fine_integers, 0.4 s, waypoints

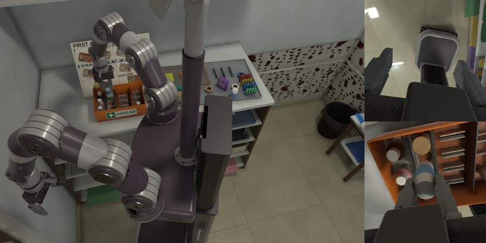R 396 -453 145, 0 0 -100, -94 -33 0, 30. L 419 179 212, 0 0 -100, 0 -100 0, 94. Base. Camera -78 499 1168, 5 -60 -80, -99 -11 2
39615,-45253,14549,-25618,18168,29,2981,41895,17887,21235,-31401,2,28,9400,0,0,0

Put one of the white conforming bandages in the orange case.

39576,-45242,9366,-25619,18166,29,2145,41927,17854,21226,-31403,1,32,9400,0,0,-1
